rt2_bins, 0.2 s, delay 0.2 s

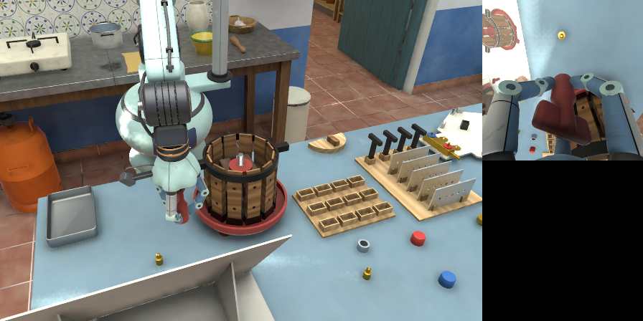R 547 -87 132, 0 1 -100, -88 48 0, 23, tips 0 -20 143, 18 9 144, -16 10 143. Base. Camera 1129 -180 687, -75 29 -59, 36 93 1

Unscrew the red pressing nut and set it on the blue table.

0 128 128 104 128 128 119 239 128 128 128 128 128 128 128 128 128 128 128 128
